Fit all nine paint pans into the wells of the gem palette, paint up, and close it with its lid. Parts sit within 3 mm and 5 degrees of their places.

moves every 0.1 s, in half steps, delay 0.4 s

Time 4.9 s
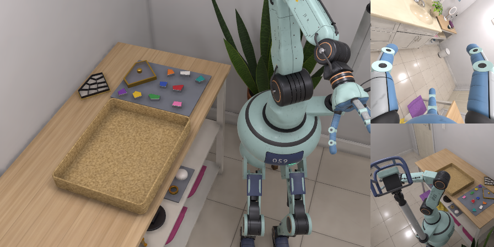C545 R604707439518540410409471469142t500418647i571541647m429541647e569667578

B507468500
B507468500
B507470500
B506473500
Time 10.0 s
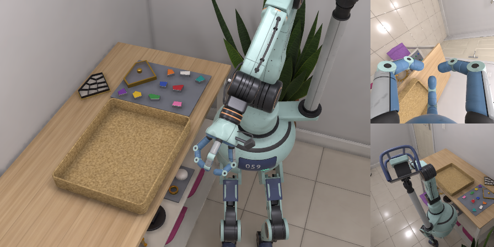C545 R506736433459564435416445498028t500474631i518510629m482510629e566661542

R406538530515508505500
R408536547515510505500
R413532559515512505500
R416528568517512507500
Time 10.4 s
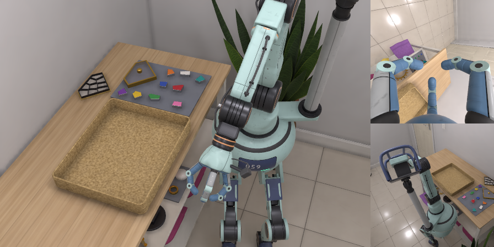C545 R496748423462574445418445483040t500472633i524514633m476514633e557661523

R418522576515512505500
R422516578514510506500
R425512584514512506500
R429510585512512505500
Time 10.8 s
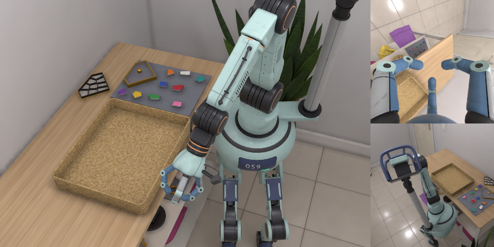C545 R477755433456578457419444483040t500472633i525514633m476514633e553663517

R433508590512512505500
R437504591512514505500
R440502594511514503500
R442502597513512502500
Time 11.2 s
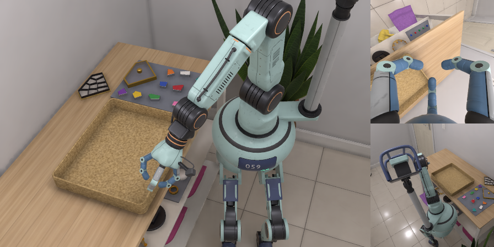C545 R460759450450581468419443483040t500472633i525514633m476514633e549663515

R448504601513512502500
R455504602513514502500
R462504604511514501500
R464506607511514501500
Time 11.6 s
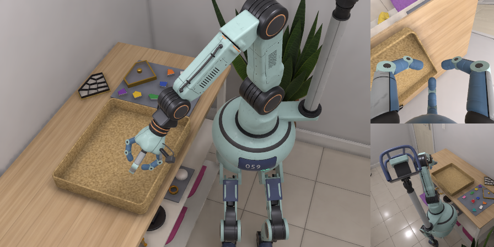C545 R447760470446582479419443486040t500472633i525514633m476514633e546664515

R469506609510514499500
R474506609510514499500
R481506611510516499500
R485506610509516498500
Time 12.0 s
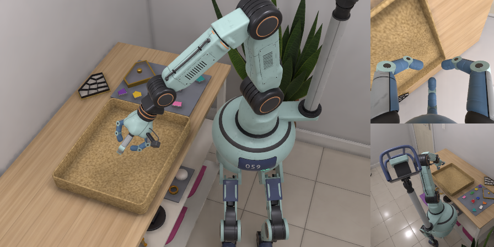C545 R437762492445583491418444488040t500472633i525514633m476514633e542664517

R491506610507516496500
R495506612507516496500
R504506612507516496500
R508506611507516496500
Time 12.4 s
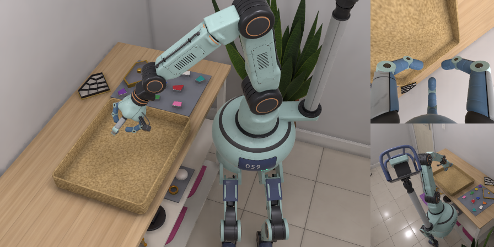C545 R432763515445584502416446493040t500472633i525514633m476514633e538664519

R512506610507516496500
R517506609506516495500
R524508608506516495500
R529508608506514495500
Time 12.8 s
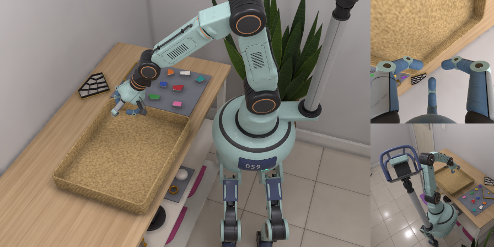C545 R431765540449585511414448500040t500472633i525514633m476514633e535664523

R534506607506512495500
R538508605506512495500
R542510604506510492500
R547510603506508492500
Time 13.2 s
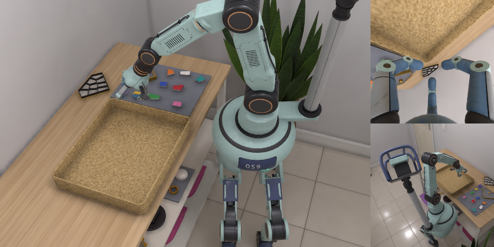C545 R435766563454586519413452508040t500472633i525514633m476514633e532664528

R551508599508506491500
R557508597508504491500
R560508594509500489500
R563510591508496488500
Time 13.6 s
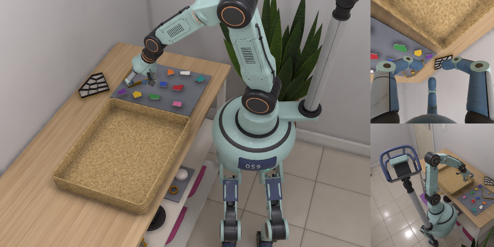C545 R444768585459588525411456512040t500472633i525514633m476514633e530664534

R569512589506494486500
R573514585506494486500
R575518578506494486500
R578522572504494486500
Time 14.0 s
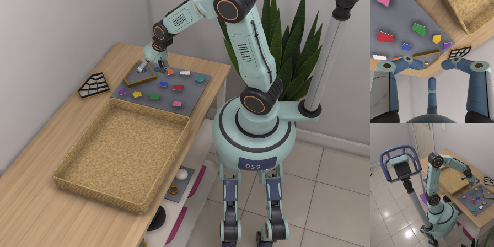C545 R456770606466589530408461511040t500472633i525514633m476514633e530664542

R583532568499496484500
R582540561495500486500
R575552557489502485500
R562558549487502485500
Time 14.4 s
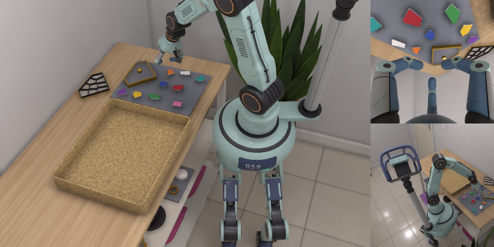C545 R472774624473591531405470504040t500472633i525514633m476514633e530664551

R546552537489502488500
R528536523493502493500
R514518509
R504504502
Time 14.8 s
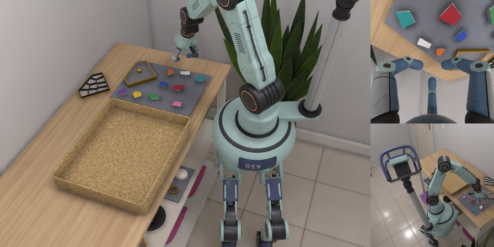C545 R488783637482595525402480505040t500472633i525514633m476514633e530668565

hold
hold
R497518500496500496500
R493536498491498492500
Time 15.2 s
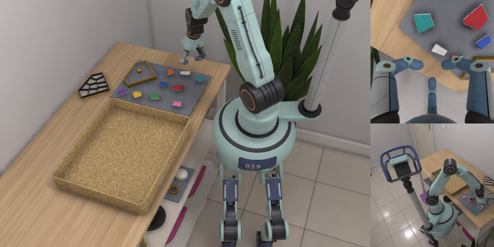C545 R494790641487597521401485507040t500472633i525514633m476514633e529670571

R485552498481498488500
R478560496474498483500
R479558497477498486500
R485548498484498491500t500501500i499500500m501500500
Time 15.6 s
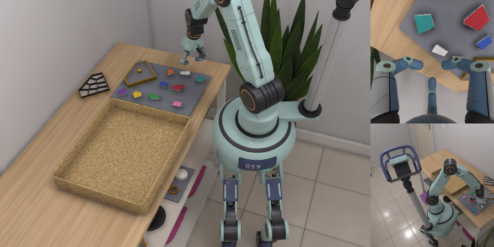C545 R493793641489598519401487507040t500472633i525514633m476514633e526672573

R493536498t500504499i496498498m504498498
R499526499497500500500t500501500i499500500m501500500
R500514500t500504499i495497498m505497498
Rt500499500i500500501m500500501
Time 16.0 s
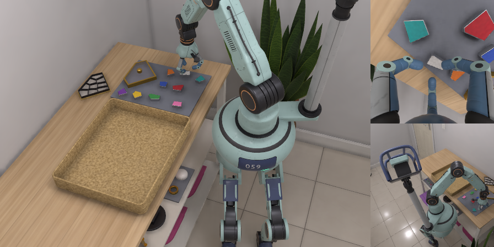C545 R490805640499600503400499506040t500472633i525514633m476514633e517682584

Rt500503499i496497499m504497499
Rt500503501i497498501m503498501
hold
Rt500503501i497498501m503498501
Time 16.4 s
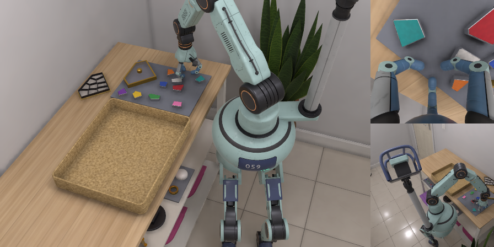C545 R489809639500600500400500506033t500475632i521512631m479512632e516684586

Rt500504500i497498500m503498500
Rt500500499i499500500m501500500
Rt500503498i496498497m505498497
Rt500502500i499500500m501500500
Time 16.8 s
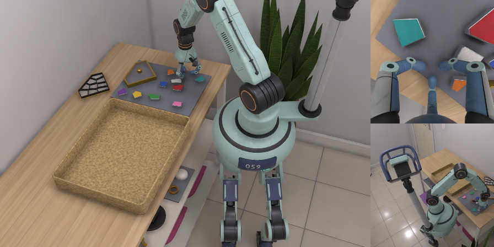C545 R489810639500600500400500506026t500478633i518510632m482510632e516684586

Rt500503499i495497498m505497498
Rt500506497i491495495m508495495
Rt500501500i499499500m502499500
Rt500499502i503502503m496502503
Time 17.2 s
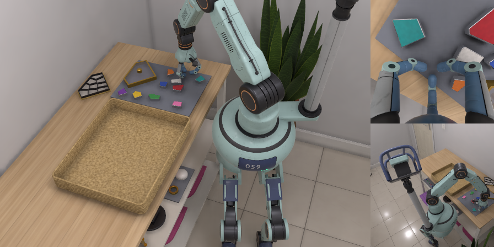C545 R489810639500600500400500506019t500481631i515509631m486509631e516684586

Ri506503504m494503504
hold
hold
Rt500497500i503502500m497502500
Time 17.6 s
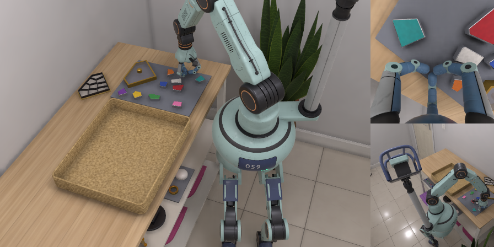C545 R489810639500600500400500506012t500484631i512507630m489507630e516684586

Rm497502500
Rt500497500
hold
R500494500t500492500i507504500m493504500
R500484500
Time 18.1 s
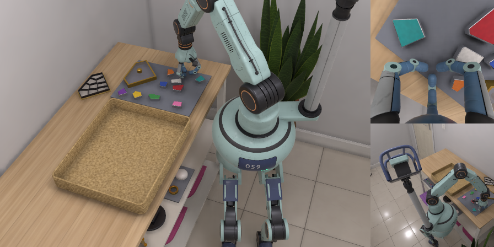C545 R489810639500600500400500506021t500481633i516509632m484509632e516684586

R500468500
R501450499504500502500
R501448499512500508500
R503464497525500516500
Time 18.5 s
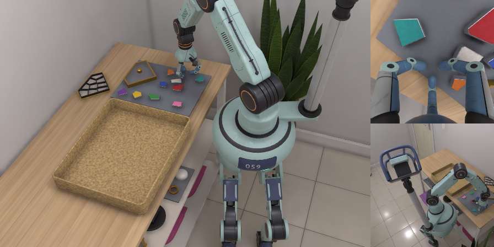C545 R489808639500600500400500506034t500474633i522513632m478512632e517683586

R503480497527500519500
R503492497520500514500
R501500499512500508500
hold
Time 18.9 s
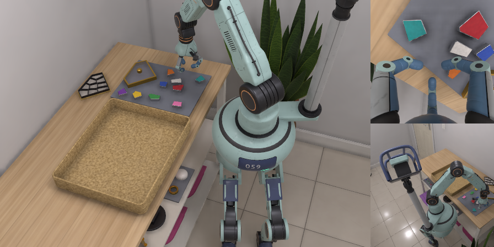C545 R489799639494599510400493506040t500472633i524514632m476514633e521676578

R500500500
hold
hold
R497492497
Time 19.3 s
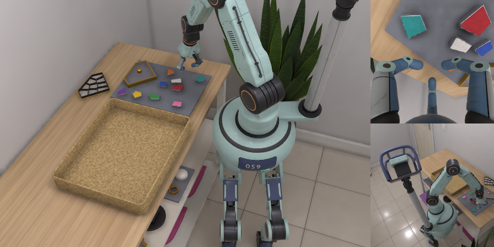C545 R489798639487597520401485505040t500472633i524514632m476514633e524673574

R493486490501498501500
R483488475505492503500
R471494462505486503500
R462500451500482500500
R459504451497480497500
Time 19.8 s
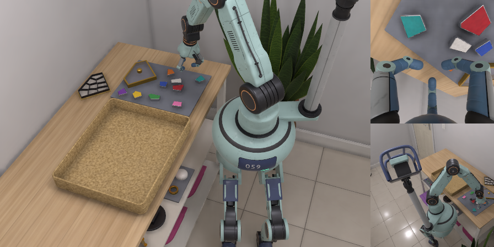C545 R489796639486597520401485504040t500472633i524514632m476514633e524672572

R471510464496486496500
R485516481
R495512494497498500500
hold
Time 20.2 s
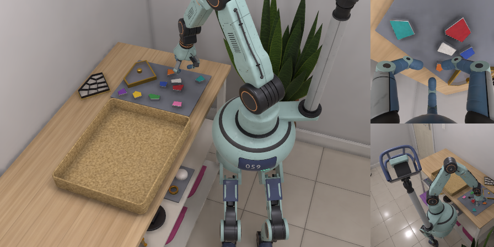C545 R482795630484596521401485493040t500472633i524514632m476514633e522671566

hold
R501510501496500498500t500502500
R501522501489498497500t500504499i497498499m503498499
R500530503478498493500t500501500i500500501m501500500
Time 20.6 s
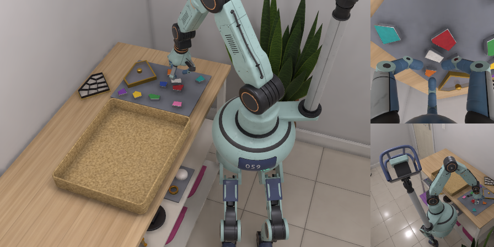C545 R479798626484597518402486489040t500472633i524514632m476514633e520672566

R498530504471498491500t500502499i497498499m503498499
R498532504472498490500t500499500i500500501m500500501
R497532503478500493500m500500501
R499526501489500497500t500502500i497498499m503498499
